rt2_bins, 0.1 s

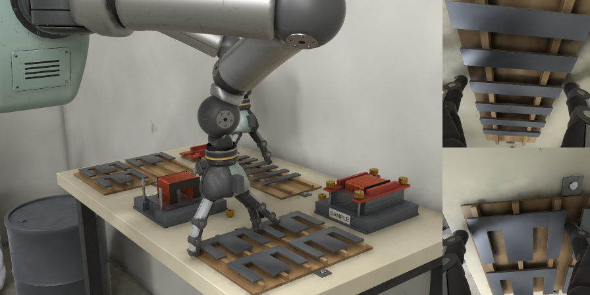R 328 -249 20, 2 -2 -100, 100 1 2, 126, tips 0 -74 145, 23 102 129, 0 72 146, -23 103 129. L 636 109 17, -1 -17 -98, 100 1 -1, 126, tips 0 74 145, 23 -103 129, 0 -72 147, -23 -103 129. Base. Camera -221 -1081 470, 53 81 -27, 83 -55 -3

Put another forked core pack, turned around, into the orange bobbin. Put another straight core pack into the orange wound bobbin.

0 128 128 128 128 128 128 9 128 131 128 128 128 128 128 125 128 128 128 128 128 128 128 128 128 128 7 128 125 128 128 128 128 128 130 127 128 128 128 128 128 128
